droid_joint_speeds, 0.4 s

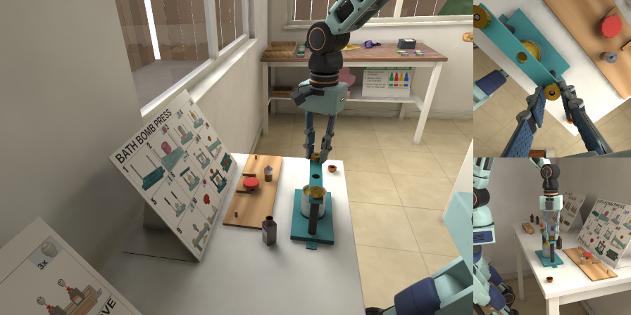R joints 28 18 -12 117 5 46 -105, 354 -257 150, 0 0 -100, 89 -46 0, 26. Torso joints 362. Base. Camera 387 431 533, 22 -83 -50, -97 -23 -5

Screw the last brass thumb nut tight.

[-0.34, 0.02, -0.37, 0.01, 0.14, 0.00, 1.99, 1.00, 0.000, 0.000, 0.000, 0.000]
